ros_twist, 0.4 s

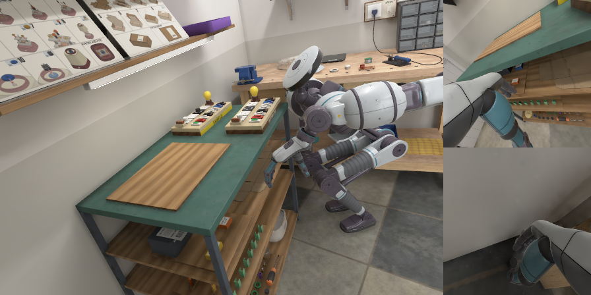R 563 -643 45, -2 2 -100, 6 -100 -2, 47, tips 22 24 153, 34 91 155, 9 93 154. L 533 505 781, 1 0 -100, -100 4 -1, 119, tips 22 14 152, 30 -130 154, 6 -130 154. Base. Camera 773 1356 1385, -2 -90 -44, -97 12 -20

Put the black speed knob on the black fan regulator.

right_twist: {linear: {x: 0.001, y: 0.001, z: -0.042}, angular: {x: 0.00, y: 0.00, z: 0.00}}
right_gripper: {position: 0.031}
right_thumb: {thumb_x: 0.002, thumb_y: 0.011, thumb_z: -0.002}
right_index: {index_x: -0.001, index_y: -0.008, index_z: -0.001}
right_middle: {middle_x: -0.001, middle_y: -0.007, middle_z: -0.001}
left_twist: {linear: {x: 0.000, y: 0.000, z: 0.000}, angular: {x: 0.00, y: 0.00, z: 0.00}}
left_gripper: {position: 0.119}
left_thumb: {thumb_x: 0.000, thumb_y: 0.000, thumb_z: 0.000}
left_index: {index_x: 0.000, index_y: 0.000, index_z: 0.000}
left_middle: {middle_x: 0.000, middle_y: 0.000, middle_z: 0.000}
cmd_vel: {linear: {x: 0.000, y: 0.000}, angular: {z: 0.000}}
